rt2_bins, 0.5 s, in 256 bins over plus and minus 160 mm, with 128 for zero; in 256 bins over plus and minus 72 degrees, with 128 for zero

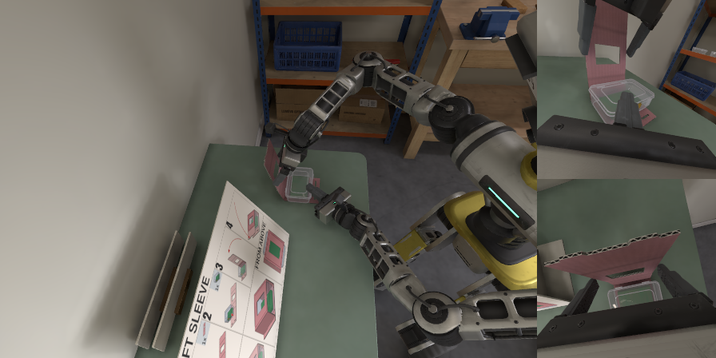R 428 -415 909, 36 -19 -91, -48 -88 0, 103. L 351 -340 855, 34 -93 -13, -94 -34 0, 0. Base. Camera 615 154 1658, -15 -58 -80, -94 34 -7

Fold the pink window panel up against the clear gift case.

0 124 130 128 127 126 128 0 128 128 128 128 128 128 255 128 128 128
